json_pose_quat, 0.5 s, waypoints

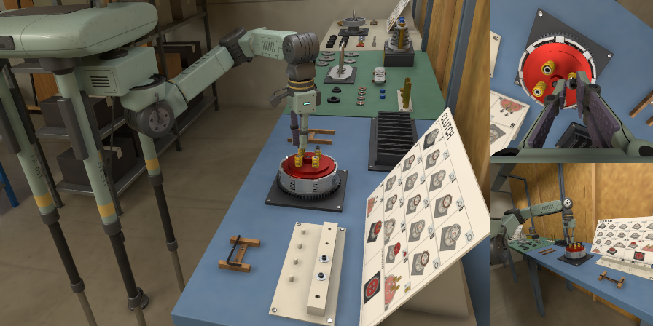R 667 17 136, 0 0 -100, -47 88 0, 15. Base. Camera 834 -919 605, -29 82 -49, 95 29 -8
{"arm": {"position": [0.667, 0.017, 0.136], "rotation": [0.000, 0.243, -0.970, -0.002], "gripper": 0.015}, "base": [0.000, 0.000, 0.000]}

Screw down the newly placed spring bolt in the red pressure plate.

{"arm": {"position": [0.668, 0.019, 0.137], "rotation": [0.000, 0.745, -0.668, 0.000]}}
